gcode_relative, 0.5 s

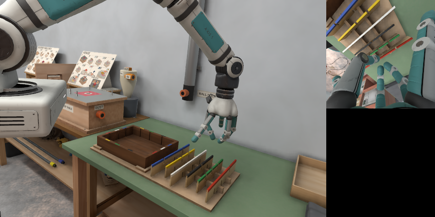R 680 40 178, 0 0 -100, 59 -81 0, 16, tips 0 -17 146, 112 -36 130, 9 13 147, -9 13 147, -112 -36 130. Camera 257 -583 456, 31 92 -25, 95 -29 8

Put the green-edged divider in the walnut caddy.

G91 G1 X0.0 Y-0.2 Z-42.4 A-0.1 B0.2 C6.8 S17.6
